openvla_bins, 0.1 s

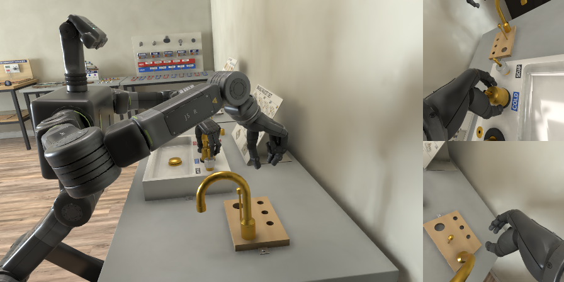R 130 49 737, 7 94 34, 87 -22 43, 27, tips 15 26 125, 24 68 126, 6 68 125, -10 41 66, -21 39 60. L -16 37 1126, 6 94 33, -68 -20 71, 48, tips 15 -15 124, 24 -78 125, 6 -78 125, -10 -43 56, -22 -42 51. Base. Camera 519, -6 -94 -33

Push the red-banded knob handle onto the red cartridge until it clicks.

128 128 128 128 128 128 73 128 128 128 128 128 128 128 128 128 128 128 128 128 128 128 128 128 128 128 128 128 131 128 128 128 128 128 128 128 128 128 128 129 129 129 128 130 128 128 128
